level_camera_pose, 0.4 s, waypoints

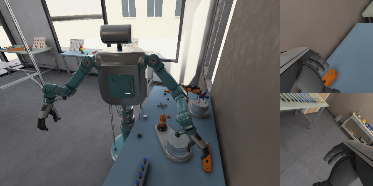R -574 599 617, 0 100 0, -27 0 -96, 59, tips 15 10 124, 21 84 125, 4 84 126. L 303 721 482, -4 100 -5, -82 -1 57, 60, tips 16 -10 125, 21 -84 126, 4 -85 126. Base. Camera 852, -1 53 85, 100 3 0
R357650404500600500473500404059t500500500i500500500m500500500 L576680371496600495418499557060t500500500i500500500m500500500 B500500500

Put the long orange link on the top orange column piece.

Rt500499500 L596692379499600499409499542059t500501500
